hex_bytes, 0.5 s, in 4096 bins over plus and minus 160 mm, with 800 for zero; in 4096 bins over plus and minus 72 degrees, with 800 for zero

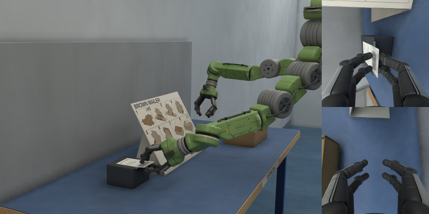R 229 387 2076, -26 90 -34, -89 -9 46, 33, tips 19 -24 147, 18 25 146, -18 24 146, -18 -24 147. L -44 428 1339, -77 50 40, 44 87 -23, 8, tips 18 10 147, 18 -14 146, -18 -14 146, -18 11 147. Base. Camera 1350, 0 17 99, 100 0 0

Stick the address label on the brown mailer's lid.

800800800800800800BBA800800800800800800800800800800800800800800800800800800FFF8007BF80180084F80280085F8018007CF801800800800
